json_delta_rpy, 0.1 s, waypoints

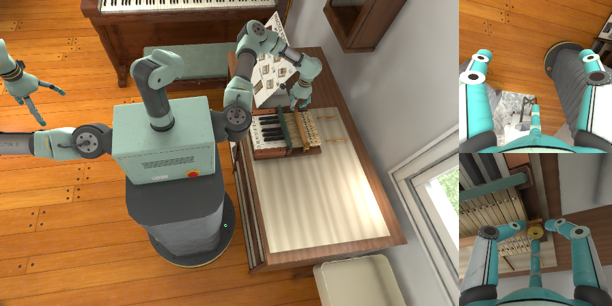R 310 -590 99, 0 -1 -100, 69 -72 0, 37, tips 0 -26 146, 23 13 146, -23 13 147. L 289 454 300, 0 0 -100, 64 -77 0, 142, tips 0 82 147, 71 -41 147, -71 -41 147. Base. Camera -415 -82 1082, 46 -13 -88, -18 -98 5

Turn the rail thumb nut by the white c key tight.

{"right": {"position": {"x": 0.0, "y": 0.1, "z": -0.1}, "rotation": {"roll": 0.1, "pitch": 0.1, "yaw": 50.4}, "thumb": {"thumb_x": 0.0, "thumb_y": -0.5, "thumb_z": 0.5}, "index": {"index_x": 0.2, "index_y": -0.3, "index_z": -0.5}, "middle": {"middle_x": -0.2, "middle_y": 0.0, "middle_z": 0.2}}, "left": {"position": {"x": 0.1, "y": -0.2, "z": 0.1}, "rotation": {"roll": -0.1, "pitch": 0.0, "yaw": -0.1}}}
